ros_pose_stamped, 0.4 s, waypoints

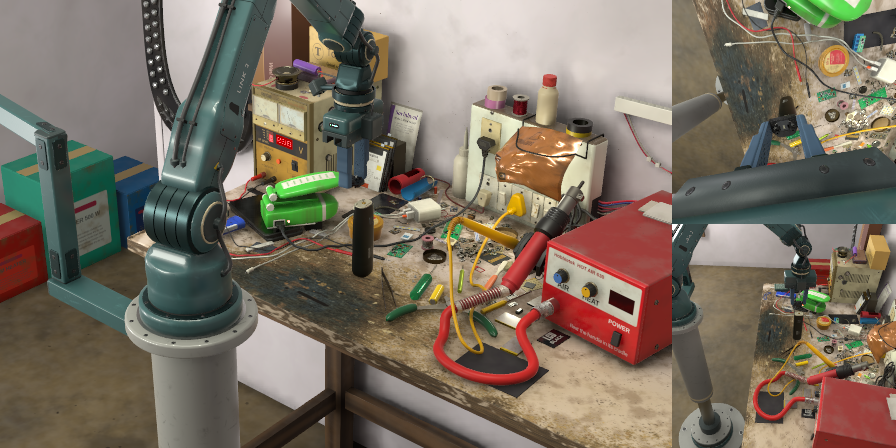R 440 78 182, 0 0 -100, 99 10 0, 36. Camera -871 -970 940, 69 57 -45, 64 -77 1
pose: {position: {x: 0.4399, y: 0.0781, z: 0.1817}, orientation: {x: 0.669, y: 0.743, z: -0.001, w: 0.001}}
gripper: {position: 0.0356}

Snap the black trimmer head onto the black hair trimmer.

pose: {position: {x: 0.4423, y: 0.0804, z: 0.1808}, orientation: {x: 0.667, y: 0.745, z: 0.000, w: 0.001}}
gripper: {position: 0.0000}
